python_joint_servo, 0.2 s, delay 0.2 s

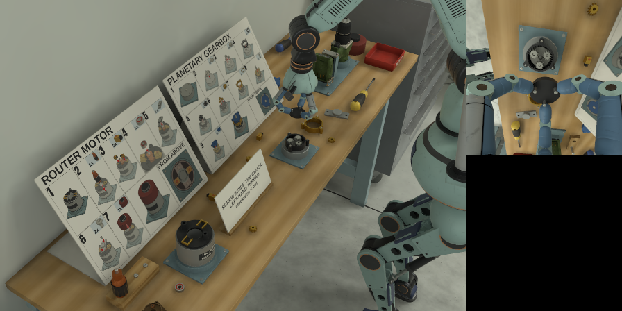R joints -29 18 114 -8 41 57, 363 207 129, 0 -2 -100, 92 -38 0, 37, tips 0 -25 133, 23 15 132, -23 15 133. Torso joints 256. Base. Camera -172 1388 1086, 40 -64 -66, -84 -54 0
arm.servo_j([-0.510, 0.312, 1.998, -0.136, 0.712, 1.000])
arm.gripper.move(0.037)
arm.move_thumb(0.000, -0.025, 0.133)
arm.move_index(0.023, 0.015, 0.132)
arm.move_middle(-0.023, 0.015, 0.133)
torso.move(0.256)
base.move(0.000, 0.000, 0.000)

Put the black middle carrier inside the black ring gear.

arm.servo_j([-0.553, 0.415, 2.017, -0.144, 0.597, 1.157])
arm.gripper.move(0.022)
arm.move_thumb(0.000, -0.018, 0.129)
arm.move_index(0.013, 0.010, 0.127)
arm.move_middle(-0.012, 0.010, 0.127)
